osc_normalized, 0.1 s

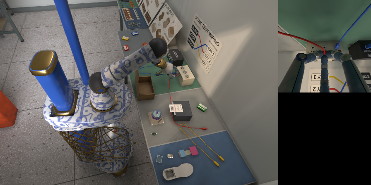R 567 311 875, 68 13 -72, 20 91 36, 5, tips 0 -13 145, 10 6 146, -5 2 143. Base. Camera 208 -567 1808, 6 60 -80, 100 -5 4

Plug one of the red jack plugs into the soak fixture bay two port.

[0.000, 0.000, 0.000, 0.000, 0.000, 0.000, 1.00, 0.000, 0.000, 0.000, 0.000, 0.000, 0.000, 0.000, 0.000, 0.000, 0.000, 0.000, 0.000]
